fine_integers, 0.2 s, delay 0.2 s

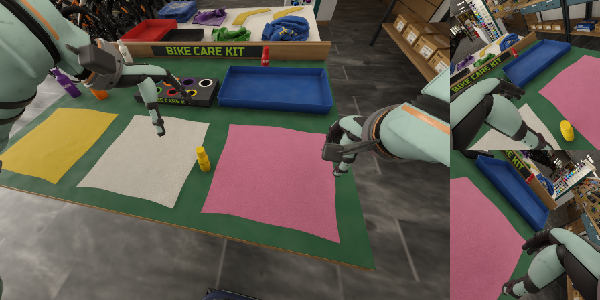R 501 -118 73, 0 0 -100, 100 0 0, 60, tips 13 3 105, 18 75 105, 4 76 105. L 499 186 147, -10 -32 -94, -99 15 5, 81, tips 13 10 103, 18 -89 104, 3 -90 105. Base. Camera 272 21 358, 58 20 -79, 21 -97 -8
50076,-11816,7337,22213,22213,-62,5972,1282,308,10470,1754,7510,10502,354,7570,10509,49883,18582,14705,18627,-21449,2569,8060,1269,1035,10330,1782,-8904,10426,347,-8953,10525,0,0,0

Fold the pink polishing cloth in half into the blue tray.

50062,-11845,7366,22213,22222,-50,6015,1230,354,10455,1749,7476,10512,356,7552,10444,50024,13721,15271,19476,-22031,1159,8060,1268,1035,10330,1782,-8904,10426,347,-8953,10525,-12,7,-3
